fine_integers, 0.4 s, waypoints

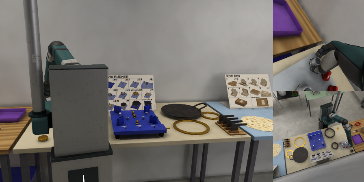R 696 210 858, 0 0 -100, 96 29 0, 43, tips 15 18 125, 24 76 125, 6 76 126. Base. Camera -1115 62 1464, 92 -29 -26, -29 -96 3
69552,21013,85790,-18687,-25240,21,4336,1501,1774,12463,2360,7588,12533,625,7633,12560,0,0,0

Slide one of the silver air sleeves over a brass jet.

69616,20812,85877,-18704,-25240,32,4089,1510,2075,12466,2361,7342,12531,623,7337,12557,6,0,4
